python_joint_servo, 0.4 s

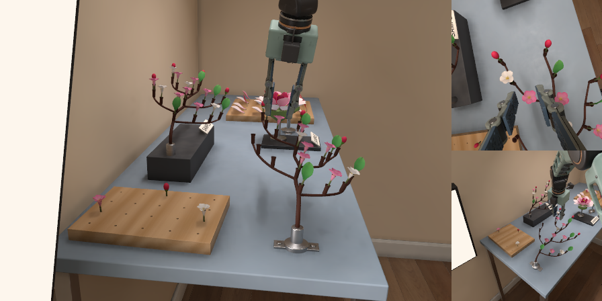R joints 3 31 -39 96 13 43 46, 491 -347 199, 12 -30 -95, -99 -3 -11, 35. Torso joints 403. Base. Camera 472 582 401, 14 -94 -31, -99 -15 1
arm.servo_j([0.055, 0.544, -0.673, 1.684, 0.225, 0.749, 0.810])
arm.gripper.move(0.035)
torso.move(0.403)
base.move(0.000, 0.000, 0.000)

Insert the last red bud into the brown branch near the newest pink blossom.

arm.servo_j([0.081, 0.508, -0.612, 1.554, 0.188, 0.881, 0.640])
